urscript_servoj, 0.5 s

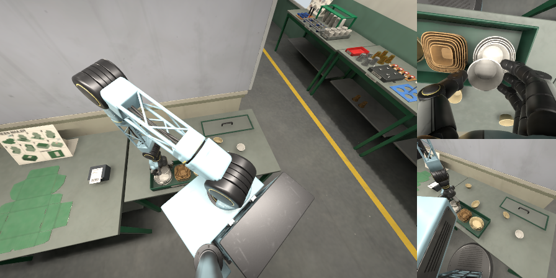R joints -18 63 -2 121 -23 -5 -23, 517 136 136, 1 1 -100, 46 89 2, 77, tips 0 -53 176, 30 38 178, 0 47 178, -30 37 178. Torso joints 867. Base. Camera -8 159 1184, 40 -35 -85, -66 -75 0
servoj([-0.3095, 1.0992, -0.0282, 2.1171, -0.3965, -0.0946, -0.4009])
rq_move(126)
set_thumb([0.000, -0.053, 0.176])
set_index([0.030, 0.038, 0.178])
set_middle([0.000, 0.047, 0.178])
set_ring([-0.030, 0.037, 0.178])
set_torso([0.867])
set_base([0.000, 0.000, 0.0000])

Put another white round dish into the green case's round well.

servoj([-0.3692, 1.1447, -0.0265, 2.0791, -0.3570, -0.1106, -0.3711])
rq_move(150)
set_thumb([0.000, -0.047, 0.175])
set_index([0.030, 0.035, 0.178])
set_middle([0.000, 0.045, 0.178])
set_ring([-0.030, 0.034, 0.177])
